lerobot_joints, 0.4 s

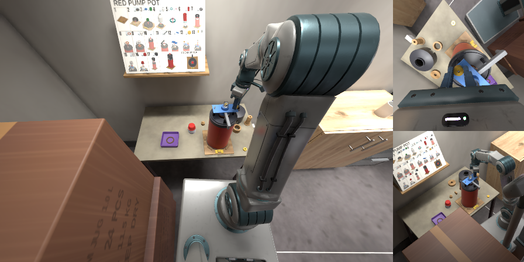R joints -7 14 -13 108 4 59 116, 501 -31 1045, -1 0 -100, -83 56 0, 24. Torso joints 511. Base. Head 2 54. Camera -4 153 1512, 58 2 -81, 4 -100 0
{"j1.pos": -7.4, "j2.pos": 14.0, "j3.pos": -13.3, "j4.pos": 108.2, "j5.pos": 3.7, "j6.pos": 58.6, "j7.pos": 116.3, "grip.pos": 22, "t1.pos": 510.6, "forward.pos": 0.0, "left.pos": 0.0, "turn_left.pos": 0.0, "pan.pos": 2.2, "tilt.pos": 54.3}

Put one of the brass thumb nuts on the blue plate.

{"j1.pos": -12.8, "j2.pos": 14.3, "j3.pos": -19.8, "j4.pos": 108.5, "j5.pos": 5.9, "j6.pos": 58.3, "j7.pos": 157.8, "grip.pos": 35, "t1.pos": 510.5, "forward.pos": 0.1, "left.pos": 0.0, "turn_left.pos": 0.0, "pan.pos": 2.1, "tilt.pos": 54.3}
